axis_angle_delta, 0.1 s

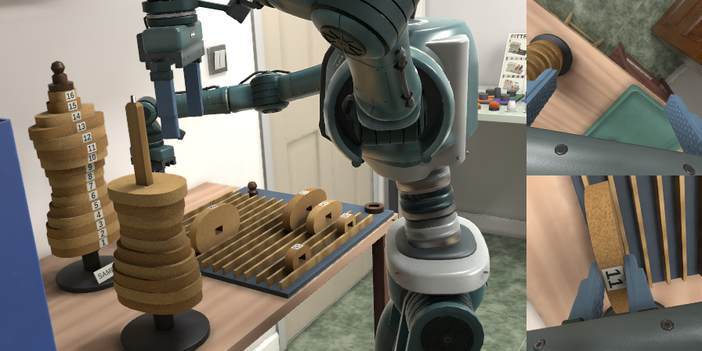R 611 -336 130, -1 1 -100, -89 45 1, 21. L 317 326 468, 0 0 -100, 0 100 0, 110. Base. Camera 64 1143 654, 18 -94 -31, -98 -16 -8

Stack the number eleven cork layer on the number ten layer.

right position: -0.6 0.7 3.3; rotation: 0.76 0.29 -0.58 5.3; gripper: 0.0
left position: -0.1 0.0 0.0
base: 0.0 0.0 0.0
